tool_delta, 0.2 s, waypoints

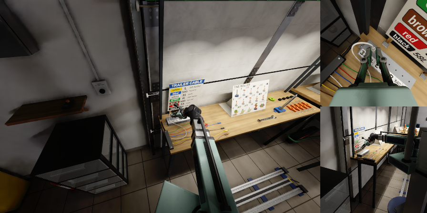R 113 697 595, -52 72 46, 54 -14 83, 11. Base. Camera 807, 0 71 71, 100 0 0

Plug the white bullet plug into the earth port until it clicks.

R503491525511505510489 B500500500
